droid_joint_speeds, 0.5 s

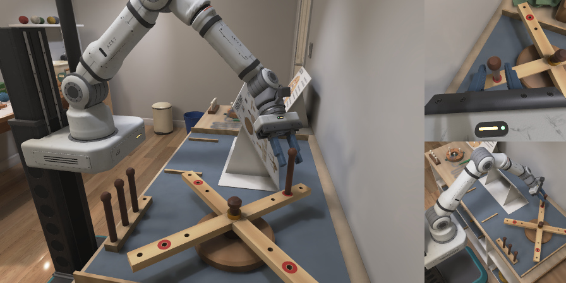R joints 3 42 93 -70 40 -68, 724 -166 175, 36 -62 -70, -86 -51 0, 34. Torso joints 522. Base. Camera 663 -793 480, -20 90 -39, 98 21 -1

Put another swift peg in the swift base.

[-0.13, -0.33, 0.20, 0.34, 0.42, 0.06, 0.69, 0.000, 0.000, 0.000, 0.000]
